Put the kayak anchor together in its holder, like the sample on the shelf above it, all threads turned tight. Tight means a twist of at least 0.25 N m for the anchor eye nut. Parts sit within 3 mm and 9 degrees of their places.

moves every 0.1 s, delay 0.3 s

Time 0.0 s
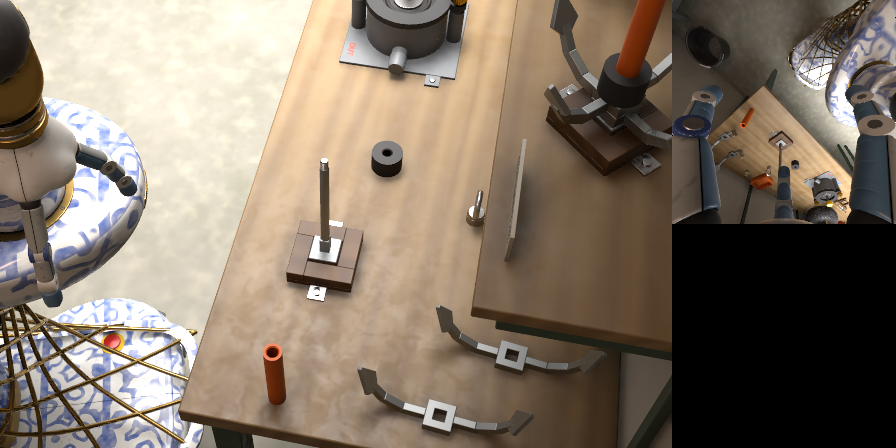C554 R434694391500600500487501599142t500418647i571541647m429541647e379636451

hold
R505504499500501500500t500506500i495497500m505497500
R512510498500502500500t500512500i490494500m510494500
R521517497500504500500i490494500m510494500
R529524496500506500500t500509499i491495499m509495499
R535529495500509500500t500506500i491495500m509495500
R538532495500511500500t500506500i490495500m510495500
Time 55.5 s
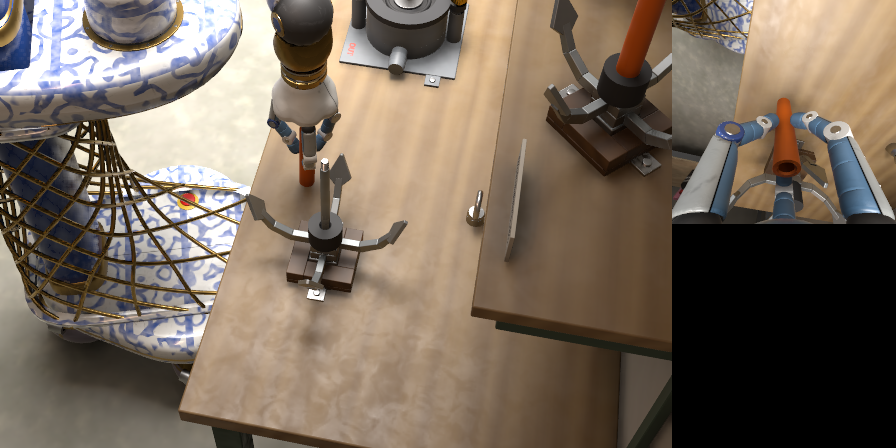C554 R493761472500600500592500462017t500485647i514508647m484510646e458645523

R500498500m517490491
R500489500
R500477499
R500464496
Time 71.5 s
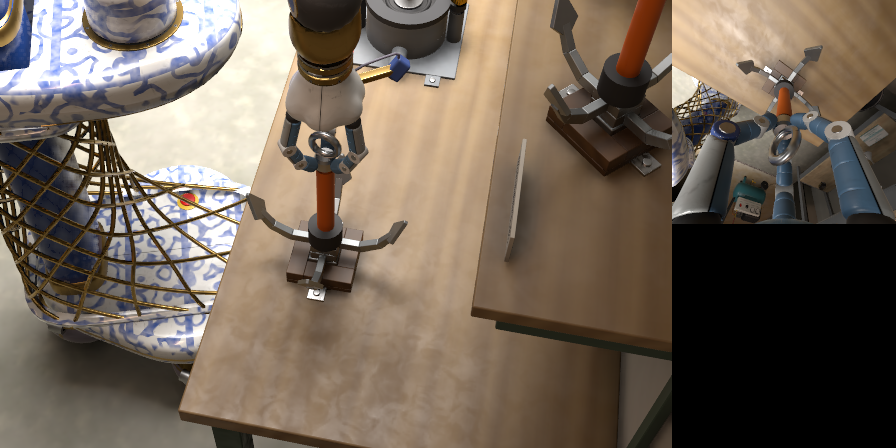C554 R501722437500600500477500403019t500483646i514509646m484510646e468655511

R501501500500555500500t501515493
R500501500500555500500t501515493
R500501501500556500500t501515493
R500501501500556500500t501515493
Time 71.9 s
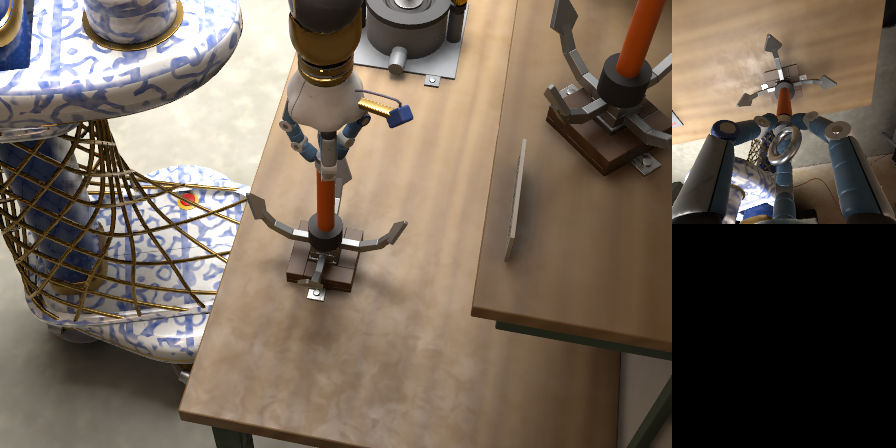C554 R501722436500600500408500462019t500483646i514509646m484510646e473658513

R501500501500555500500t501515493
R501501500500554500500t501515493
R500501500501537500500t501515493
R500501500501515500500t501515492
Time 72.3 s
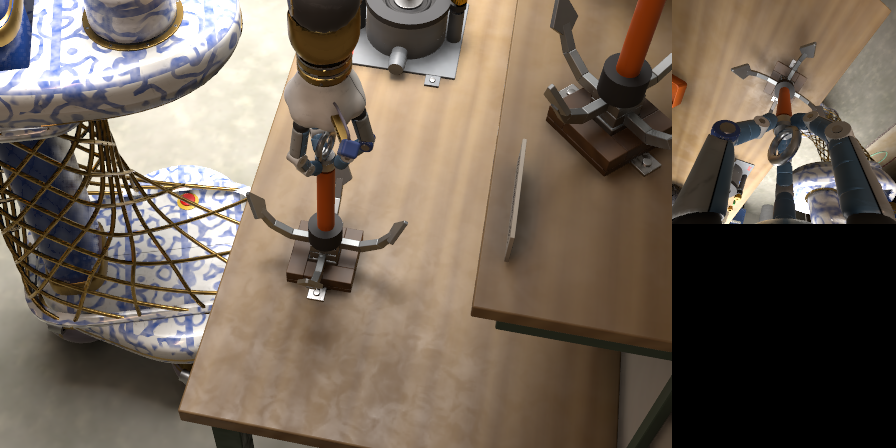C554 R501722436500600499409500542019t500483646i514509646m485510646e477661514

R500501500500503500500t501515492
Rt501515492
R500500500500500500500t501515493
Rt501515493
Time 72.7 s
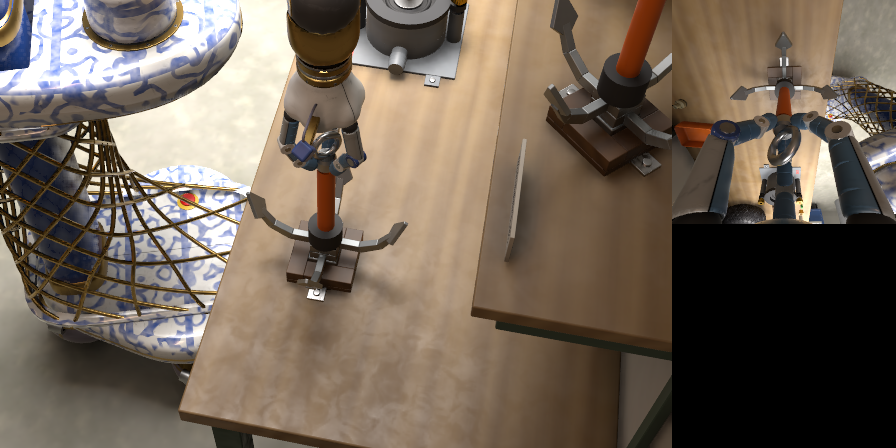C554 R501722436500600500429500570019t500483646i515509646m485510646e479662515

Rt502515493
Rt502515493
Rt502515493
Rt502515493
Rt502515493
Rt502515493i478490487
Rt502515493
Rt501509496i487494494m511493494
Rt500501500i499499500m501499500
Rt500499500i501500500m499500500
Rt500498500i501500500m499501500
Rt500498499i501500499m498501499
Rt500497499i501501499
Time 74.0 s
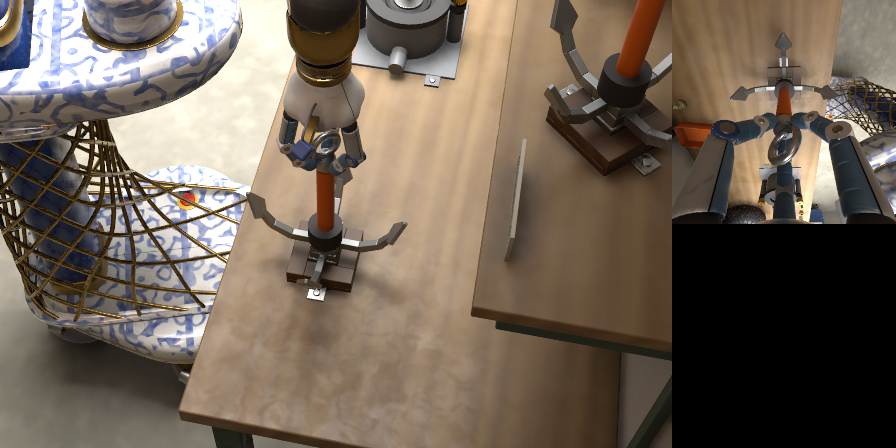C554 R501722436500600500429500570023t500481647i517510647m483511647e479662514

Rt500494500i506503499m494503500
Rt500494500i507504499m495502500
Ri506503500m496501501
Rt500498500i502501500
R500500500500489500500
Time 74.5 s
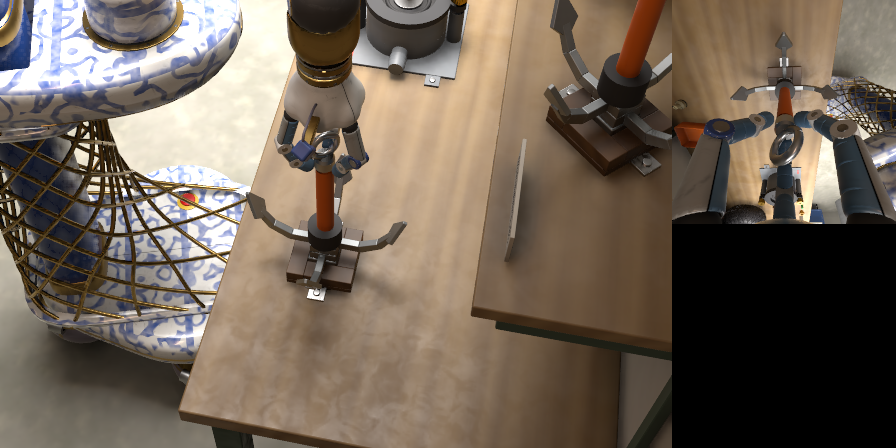C554 R501723436500600500429500570033t500476646i521512646m479513646e479662514

R500500500500467500500
R500500500500451500500
R500500501500445500500
R500500501500444500500
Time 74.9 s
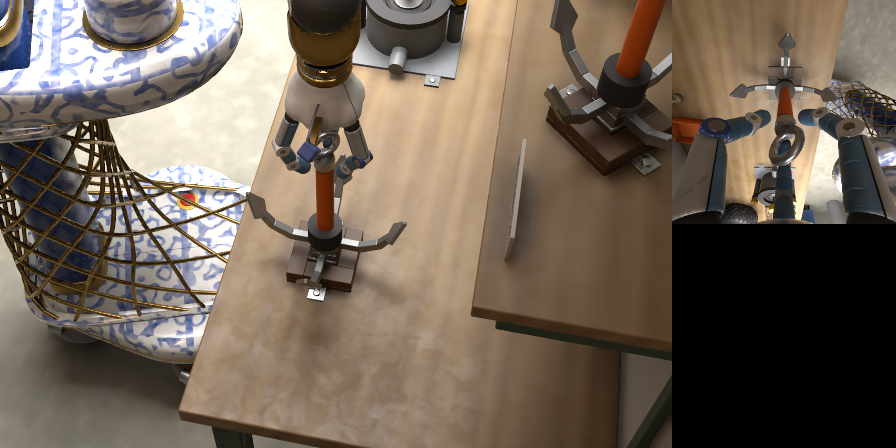C554 R501723436500600500420500560037t500474646i523514646m477513647e478662514

R500500500500445499500
R500500500500445499500
R500500500499444500500
R500500500499444500500
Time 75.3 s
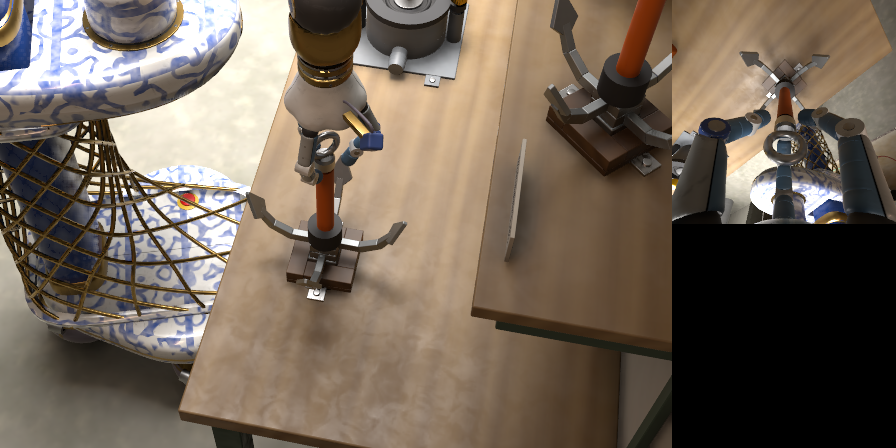C554 R501723437500600500404500473037t500474646i523513646m477513647e472658513

R500500500500445500500
R499500500500445500500
R500500500500445500500
R500500500500445500500
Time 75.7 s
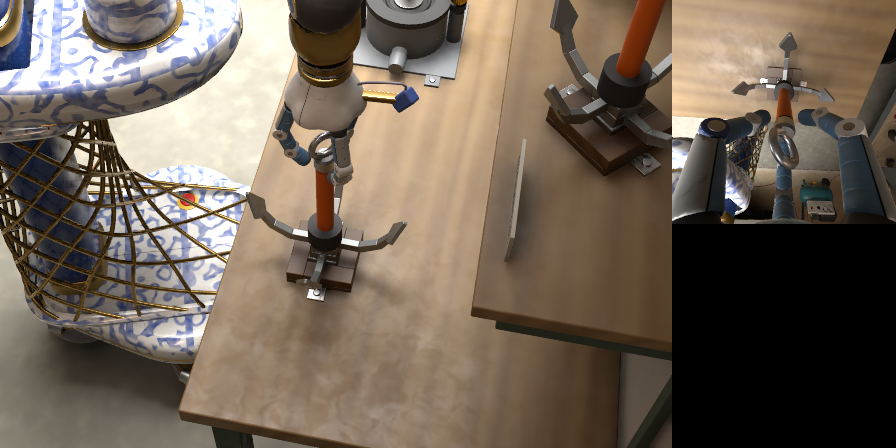C554 R501723437500600499455499410037t500474646i523513646m477513647e468655511

R500500499500444500500
R499501500500444500500e494498496
R500500500500445500500
R500500501500445500500
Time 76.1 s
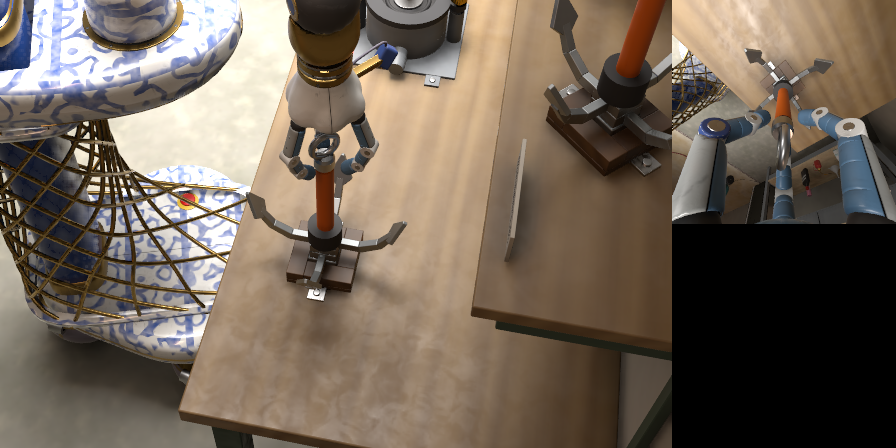C554 R501723436500600499526499404037t500474646i523513646m477513647e464653510

R500499500500445500500
R500500500500445500500
R500500500500444500500
R500500500500444500500
